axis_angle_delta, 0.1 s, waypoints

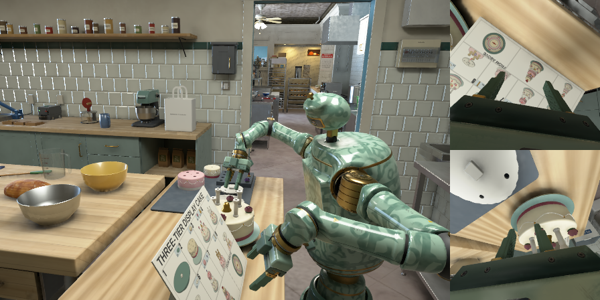R 454 -148 148, 25 49 -83, -87 49 3, 39. L 401 401 134, 51 -28 -81, -3 94 -34, 80. Base. Camera 473 1105 637, 1 -97 -26, -100 -1 1

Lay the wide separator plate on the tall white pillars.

right position: 1.3 -5.4 -3.6; rotation: 0.32 -0.23 0.92 12.4; gripper: 4.2
left position: 0.0 0.0 0.0; rotation: 0.10 0.09 0.99 0.6
base: 0.0 0.0 0.0
